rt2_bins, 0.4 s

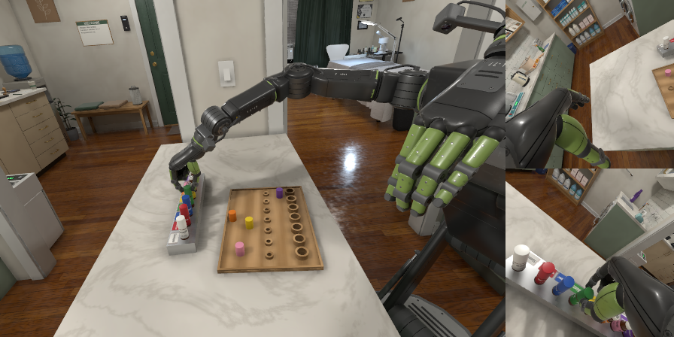R 679 -403 101, 4 -1 -100, 95 -31 4, 8, tips 15 29 124, 15 62 125, 7 44 71, -10 40 63, -21 39 56. L 448 128 335, 0 0 -100, -100 0 0, 96, tips 15 12 123, 21 -106 124, 4 -106 125, -13 -107 122, -28 -104 102. Base. Camera 746 290 511, -33 -81 -48, -91 41 -6

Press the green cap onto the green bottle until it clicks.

0 128 128 130 128 128 128 255 128 128 128 128 128 128 128 128 124 128 129 124 128 128 126 128 128 128 128 128 128 0 128 128 128 128 128 128 128 128 128 128 128 128 128 128 128 128 128 128
